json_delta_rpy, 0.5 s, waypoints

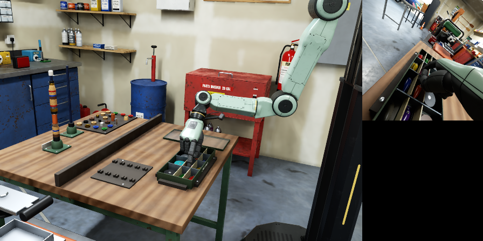R 532 155 22, 1 5 -100, 24 97 5, 0, tips 42 93 113, 37 133 144, 7 48 77, -14 45 71. Base. Camera 396 1270 562, 16 -93 -32, -98 -19 5

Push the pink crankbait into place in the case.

{"arm": {"position": {"x": 1.4, "y": -1.8, "z": 22.5}, "rotation": {"roll": -0.1, "pitch": 0.0, "yaw": 0.0}, "thumb": {"thumb_x": 0.0, "thumb_y": 0.2, "thumb_z": 0.3}, "index": {"index_x": 0.0, "index_y": -1.2, "index_z": 1.1}, "middle": {"middle_x": 0.0, "middle_y": 0.0, "middle_z": -0.1}, "ring": {"ring_x": 0.0, "ring_y": -0.1, "ring_z": 0.0}}}
